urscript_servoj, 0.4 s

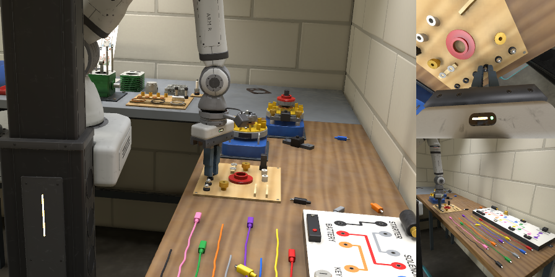R joints 91 32 140 2 7 36, 53 -334 24, 0 0 -100, -78 63 0, 11. Torso joints 548. Base. Camera -1195 -299 473, 96 -2 -28, -1 -100 4
servoj([1.5940, 0.5667, 2.4429, 0.0327, 0.1298, 0.6241])
rq_move(230)
set_torso([0.548])
set_base([0.000, 0.000, 0.0000])

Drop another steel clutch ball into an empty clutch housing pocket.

servoj([1.4378, 0.4206, 2.3735, 0.0004, 0.3418, 0.7480])
rq_move(235)
set_base([0.000, 0.000, -0.0001])
